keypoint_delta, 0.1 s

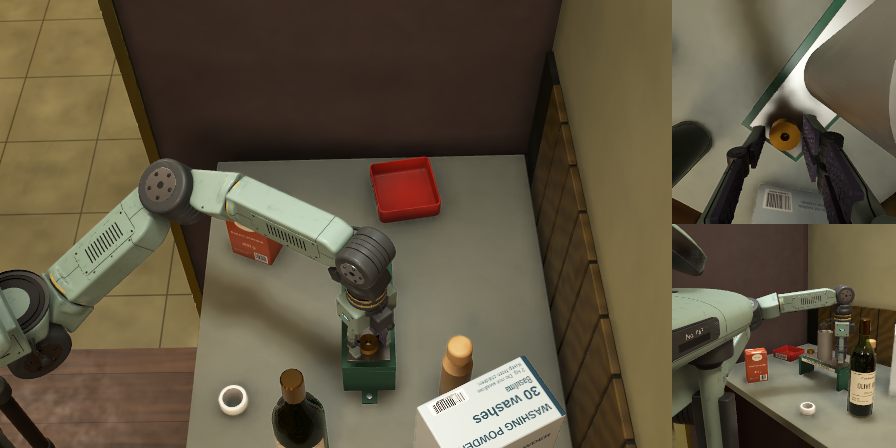R -1 1314 736, 0 100 0, 79 0 62, 41. Base. Camera 1442, -3 80 60, 100 4 0

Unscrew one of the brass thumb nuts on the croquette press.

R500500500493500511507500488 B500500500
